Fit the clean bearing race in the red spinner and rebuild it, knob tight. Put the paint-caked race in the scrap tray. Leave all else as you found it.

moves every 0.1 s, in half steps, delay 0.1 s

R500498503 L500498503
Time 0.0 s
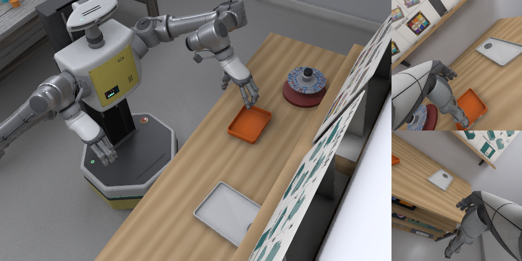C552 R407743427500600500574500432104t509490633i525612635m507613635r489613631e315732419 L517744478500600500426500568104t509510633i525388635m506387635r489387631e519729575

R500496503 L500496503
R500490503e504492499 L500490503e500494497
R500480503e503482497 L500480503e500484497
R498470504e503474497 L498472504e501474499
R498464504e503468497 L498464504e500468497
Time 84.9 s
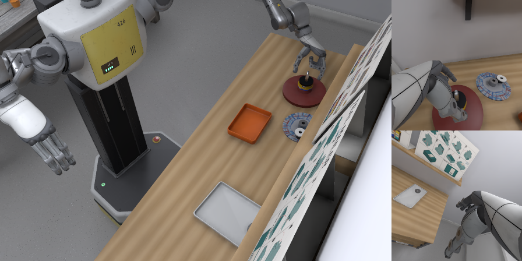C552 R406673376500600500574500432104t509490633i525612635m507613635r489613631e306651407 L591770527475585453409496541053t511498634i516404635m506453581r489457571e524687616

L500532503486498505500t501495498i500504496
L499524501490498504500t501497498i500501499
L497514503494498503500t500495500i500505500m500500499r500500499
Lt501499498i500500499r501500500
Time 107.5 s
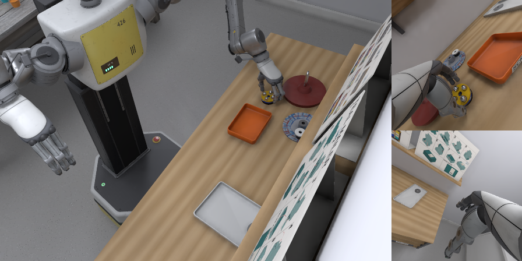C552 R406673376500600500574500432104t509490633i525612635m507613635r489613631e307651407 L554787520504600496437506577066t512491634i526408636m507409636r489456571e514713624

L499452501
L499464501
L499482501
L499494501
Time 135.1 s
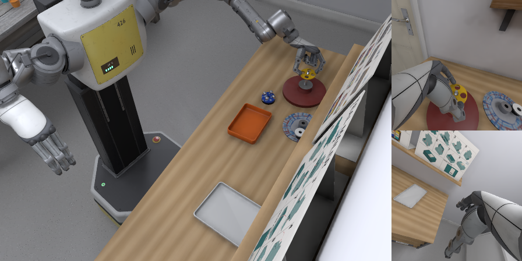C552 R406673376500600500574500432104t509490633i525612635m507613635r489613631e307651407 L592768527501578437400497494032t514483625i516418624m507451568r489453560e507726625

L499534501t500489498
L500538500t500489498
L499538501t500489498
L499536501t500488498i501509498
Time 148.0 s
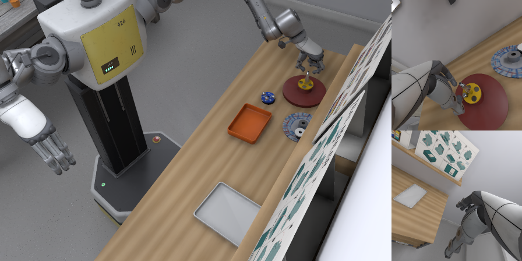C552 R406673376500600500574500432104t509490633i525612635m507613635r489613631e307651407 L593770533502600499409502541015t516471623i517426624m507453580r489456571e521704619

L448472480499526501500
L436500476499532501500
L430522475500536500500
L430538473500536500500
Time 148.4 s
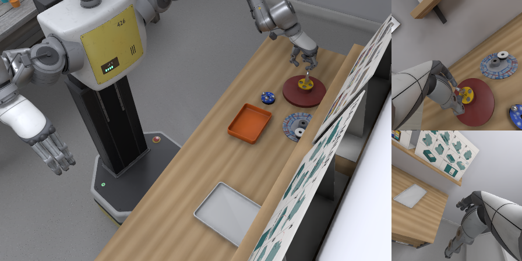C552 R406673376500600500574500432104t509490633i525612635m507613635r489613631e306651407 L583763529502600499417502556014t516471623i518428624m507453580r489456571e520694621

L431554474499534501500
L434562474499534501500
L441560479499530501500
L447554482499526501500
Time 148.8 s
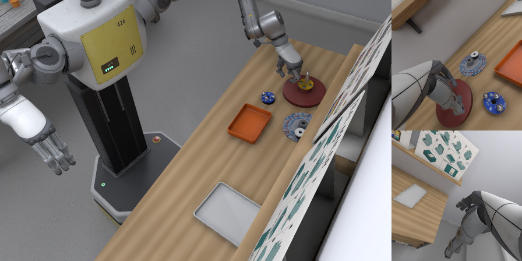C552 R406673376500600500574500432104t509490633i525612635m507613635r489613631e307651407 L569773523502600499434502575014t516471623i518428624m507453580r489456571e519699622

L461542488500520500500
L475530491500514500500
L485526495
L492522497
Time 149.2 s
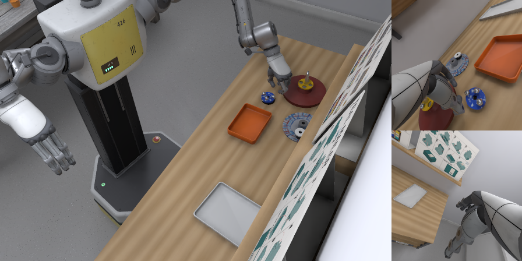C552 R406673376500600500574500432104t509490633i525612635m507613635r489613631e307651407 L561782520501600499446502584014t516471623i518428624m507453580r489456571e518706622

L494514500
hold
hold
hold
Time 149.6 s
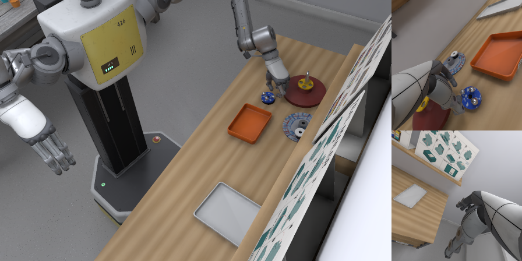C552 R406673376500600500574500432104t509490633i525612635m507613635r489613631e307651407 L559786520501600498447502585014t516471623i518428624m507453580r489456571e518709621

L497512497
L496526493
L497528494
L499520499
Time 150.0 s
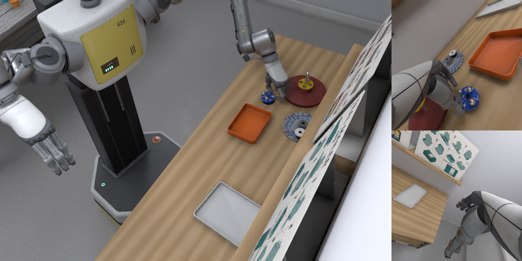C552 R406673376500600500574500432104t509490633i525612635m507613635r489613631e307651407 L559790519501600498447502585014t516471623i518428624m507453580r489456571e517713621

L499510501
hold
hold
hold
Lt500498500i500502500
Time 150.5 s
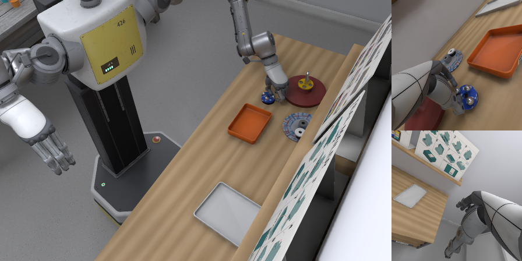C552 R406673376500600500574500432104t509490633i525612635m507613635r489613631e307651407 L559792519501600498447502585014t516470622i518428624m507453580r489456571e517715620

Lt501495500i501505500
hold
Lt500499500i501505500
Li501505500
Li500505500
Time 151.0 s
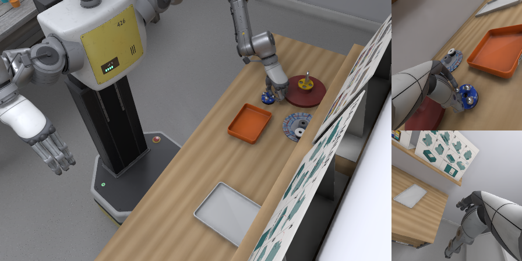C552 R406673376500600500574500432104t509490633i525612635m507613635r489613631e307651407 L559792519501600498447502585007t517466622i519433624m507453580r489456571e517715620

Li500505500
Lt500501500i500505500
Li500503500
Lt500496499i500503498
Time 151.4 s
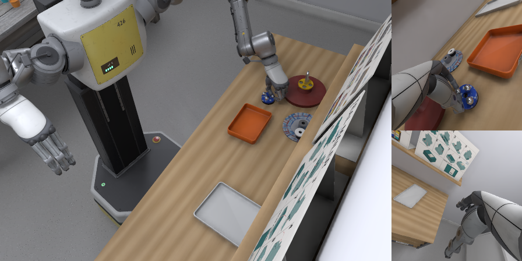C552 R406673376500600500574500432104t509490633i525612635m507613635r489613631e307651407 L559792519501600498447502585006t517468622i519438624m507453580r489456571e517715620

Lt501492498i501505497m500500497r500500497
Lt501489497i502508495
Lt501491497m500500496r500500497
Lt501491498m500500497r500500497
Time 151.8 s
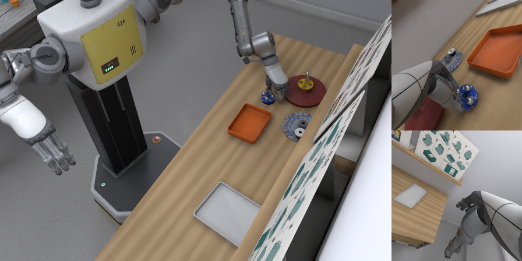C552 R406673376500600500574500432104t509490633i525612635m507613635r489613631e307651407 L559792519501600498447502585004t517466622i519439624m507453578r489456569e517715620

L499494499t501491498m500500497r500500497
L500480500t501491498m500500497r500500497
L501462501t501492497m500500497r500499497
L507440502503498497500
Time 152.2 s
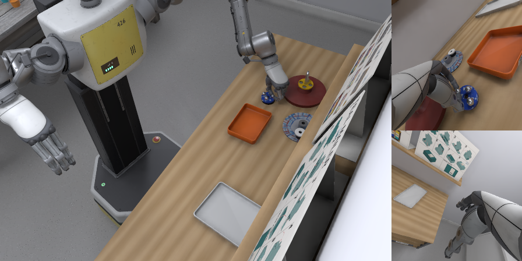C552 R406673376500600500574500432104t509490633i525612635m507613635r489613631e307651407 L559791518501600498447502585004t517466622i520439623m507453575r489456566e517714620

L515428505506494495500t501492497m500500497r500499497
L524438505513486490500
L532454505517480486500t501492498m500500497r500499498
L538464505519478482500
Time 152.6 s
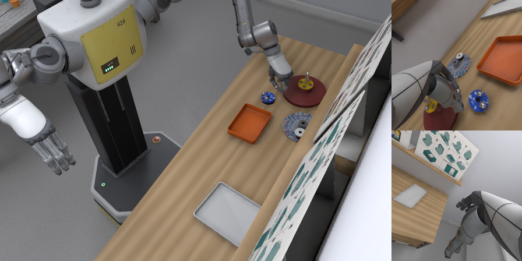C552 R406673376500600500574500432104t509490633i525612635m507613635r489613631e307651407 L563778519505600503443500582004t517466622i520439623m507453571r489455562e520705620

L542468507520476481500t501492498m500499498r500498499
L544468505522474479500
L544466505522474479500
L542468507523476481500
